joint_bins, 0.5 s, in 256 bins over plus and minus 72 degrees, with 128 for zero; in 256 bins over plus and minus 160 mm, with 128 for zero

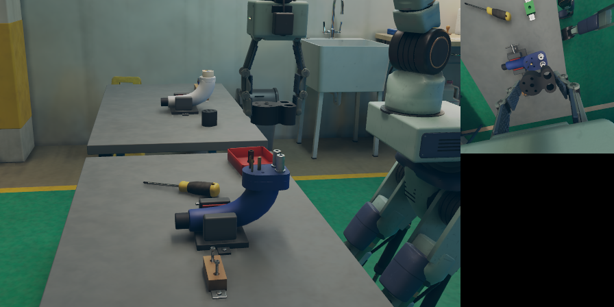R joints -28 20 6 95 -2 65 -57, 442 259 271, 1 0 -100, -100 -2 -1, 79. Torso joints 345. Base. Camera 662 1175 476, -15 -94 -30, -99 15 2

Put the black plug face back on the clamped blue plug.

132 132 127 141 128 111 124 127 128 128 128 128
